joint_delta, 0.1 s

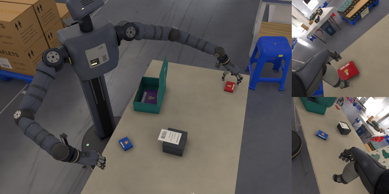R joints 52 52 -49 79 98 -74 -61, 561 -297 134, 0 0 -100, 26 97 0, 59, tips 15 10 124, 21 84 126, 4 84 125, -12 85 121, -27 87 109. L joints 15 68 -14 57 65 -44 9, 487 719 65, 0 0 -100, -85 -53 0, 79, tips 15 1 124, 24 -94 126, 6 -94 125, -10 -40 66, -21 -39 59. Torso joints 739. Base. Camera 1306 -399 1264, -61 35 -71, 55 83 -7

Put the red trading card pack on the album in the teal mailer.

R500500500500500500499501t500500500i500500500m500500500r500500500l500500500 L507479494476494517485499t500500500i500500500m500500500r500500501l500500500 B500500500
